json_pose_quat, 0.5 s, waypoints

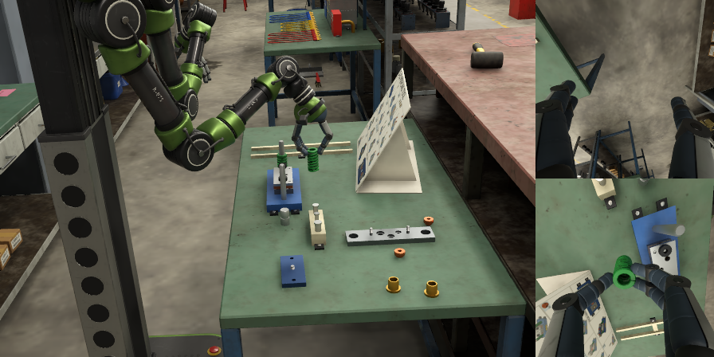R 511 75 159, 1 1 -100, -98 21 0, 22, tips 0 -23 145, 12 17 146, -12 17 146. L 100 619 254, -6 15 -99, -91 39 12, 126, tips 0 75 145, 12 -74 147, -12 -74 147. Base. Camera 452 -1563 822, -4 91 -41, 100 1 -6
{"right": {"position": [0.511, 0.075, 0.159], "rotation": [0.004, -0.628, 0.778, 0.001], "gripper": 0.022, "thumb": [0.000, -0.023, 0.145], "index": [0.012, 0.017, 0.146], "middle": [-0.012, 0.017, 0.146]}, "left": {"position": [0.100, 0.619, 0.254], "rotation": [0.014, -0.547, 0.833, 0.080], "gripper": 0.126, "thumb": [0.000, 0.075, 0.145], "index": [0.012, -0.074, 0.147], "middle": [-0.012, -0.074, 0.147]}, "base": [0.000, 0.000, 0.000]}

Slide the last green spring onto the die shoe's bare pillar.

{"right": {"position": [0.423, 0.041, 0.210], "rotation": [0.003, -0.701, 0.713, 0.009], "gripper": 0.008, "thumb": [0.000, -0.009, 0.140], "index": [0.012, 0.005, 0.142], "middle": [-0.012, 0.006, 0.142]}, "left": {"position": [0.100, 0.620, 0.254], "rotation": [0.014, -0.546, 0.834, 0.076]}, "base": [0.000, 0.000, -0.001]}
